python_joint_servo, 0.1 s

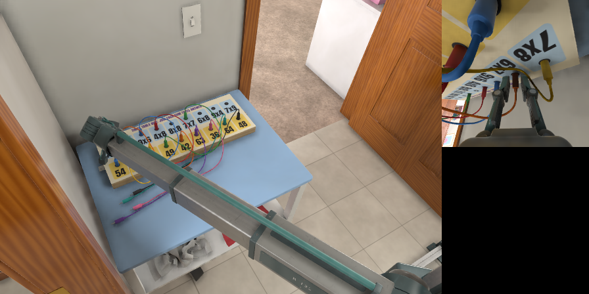R joints 24 87 230 230 -33 -73 71, 888 -508 64, 0 -57 -82, 100 1 0, 22. Torso joints 574. Base. Camera 378 222 1030, 11 -62 -78, -98 -20 2
arm.servo_j([0.423, 1.513, 0.230, 0.230, -0.575, -1.283, 1.244])
arm.gripper.move(0.022)
torso.move(0.574)
base.move(0.000, 0.000, 0.000)

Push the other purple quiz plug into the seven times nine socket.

arm.servo_j([0.420, 1.518, 0.229, 0.230, -0.574, -1.289, 1.243])
